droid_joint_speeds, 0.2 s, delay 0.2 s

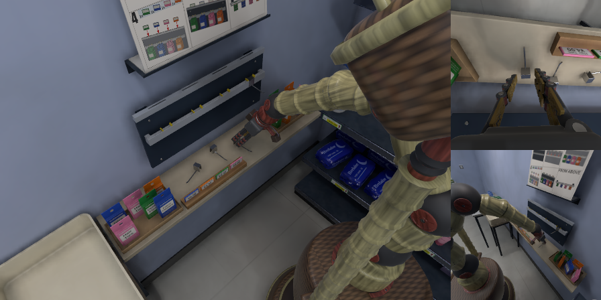R joints -16 -8 44 98 28 19 -41, 592 202 59, 42 27 -86, -54 84 0, 42. Torso joints 25. Base. Camera -162 465 935, 62 -16 -77, -29 -96 -3

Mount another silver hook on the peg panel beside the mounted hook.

[-0.04, 0.16, -0.01, -0.07, -0.09, -0.07, 0.10, 0.87, 0.000, 0.000, 0.000, 0.00]
